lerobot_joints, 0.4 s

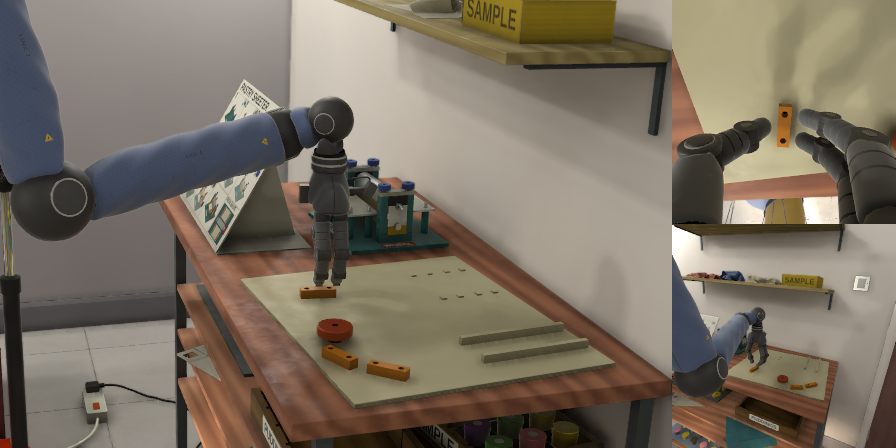R joints -2 19 19 98 59 -111 61, 513 -637 818, 0 0 -100, -74 -67 0, 29, tips 0 -26 177, 15 25 178, -15 25 178. Torso joints 930. Base. Camera -1007 -1558 1464, 82 49 -30, 52 -85 4
{"j1.pos": -2.3, "j2.pos": 18.7, "j3.pos": 18.6, "j4.pos": 97.5, "j5.pos": 59.2, "j6.pos": -111.4, "j7.pos": 61.5, "grip.pos": 19, "thumb_x.pos": 0.0, "thumb_y.pos": -26.3, "thumb_z.pos": 177.1, "index_x.pos": 15.2, "index_y.pos": 25.1, "index_z.pos": 178.2, "middle_x.pos": -15.2, "middle_y.pos": 24.6, "middle_z.pos": 178.1, "t1.pos": 930.3, "forward.pos": 0.0, "left.pos": 0.0, "turn_left.pos": 0.0}

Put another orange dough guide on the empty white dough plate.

{"j1.pos": -2.2, "j2.pos": 17.9, "j3.pos": 18.9, "j4.pos": 96.9, "j5.pos": 59.4, "j6.pos": -110.3, "j7.pos": 60.8, "grip.pos": 19, "thumb_x.pos": 0.0, "thumb_y.pos": -26.4, "thumb_z.pos": 177.1, "index_x.pos": 15.2, "index_y.pos": 25.1, "index_z.pos": 178.1, "middle_x.pos": -15.2, "middle_y.pos": 24.0, "middle_z.pos": 178.0, "t1.pos": 930.3, "forward.pos": 0.0, "left.pos": 0.0, "turn_left.pos": 0.0}
